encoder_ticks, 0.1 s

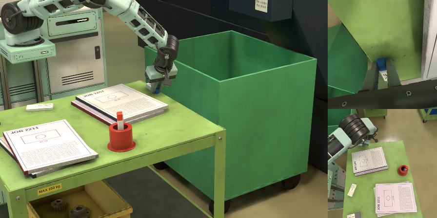R joints -22 65 36 89 -12 53 -121, 498 287 897, -50 4 -86, -6 -100 0, 17. Torso joints 770. Camera 2230 -689 1645, -80 46 -39, 51 86 -2
1793,2790,2457,3066,1907,2646,667,17,770

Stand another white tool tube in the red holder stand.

1793,2790,2457,3066,1907,2646,668,0,770
